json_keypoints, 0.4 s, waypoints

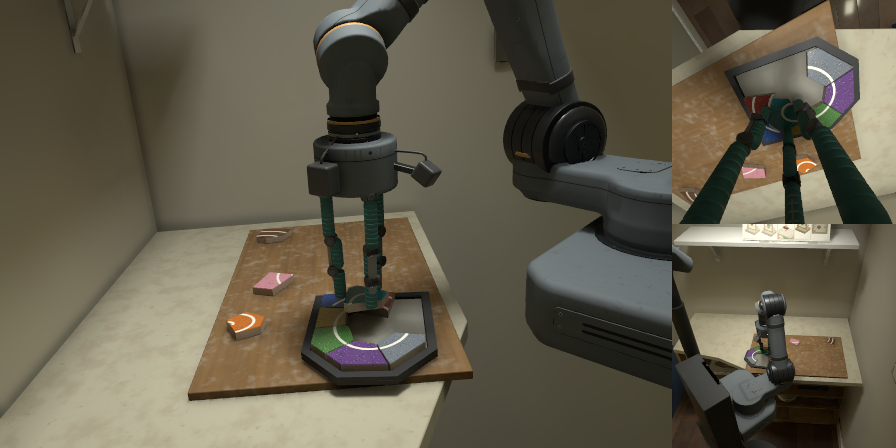R 337 248 920, 2 0 -100, -91 41 -2, 43. Base. Camera -141 721 1243, 70 -64 -33, -69 -72 -8
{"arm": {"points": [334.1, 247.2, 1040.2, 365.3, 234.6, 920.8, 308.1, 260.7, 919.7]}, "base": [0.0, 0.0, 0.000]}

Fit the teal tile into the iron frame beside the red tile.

{"arm": {"points": [334.6, 252.7, 1032.6, 360.3, 242.1, 912.5, 307.6, 262.5, 912.7]}, "base": [-0.5, 0.5, 0.000]}
